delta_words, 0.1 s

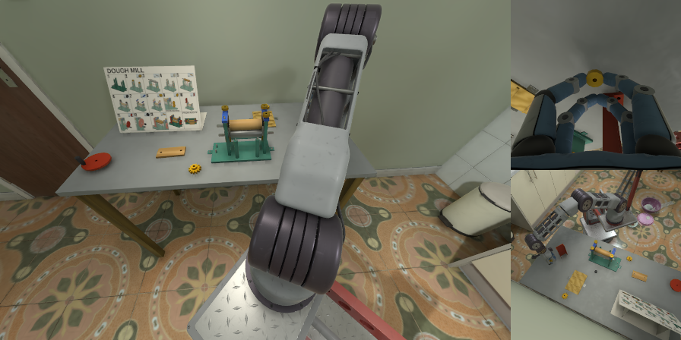R 280 416 777, -14 99 -9, 83 7 -56, 20, tips 19 -19 146, 18 17 146, -18 7 145, -18 -4 146. Base. Head -51 47. Camera 480, 0 73 68, 100 0 0

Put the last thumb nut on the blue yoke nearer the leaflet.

R left 36 up 19 away 39 tipaway 4 ccw 24 tipleft 3 close 15t500521491i500472487m500473484r500528482 B500500500 E501500
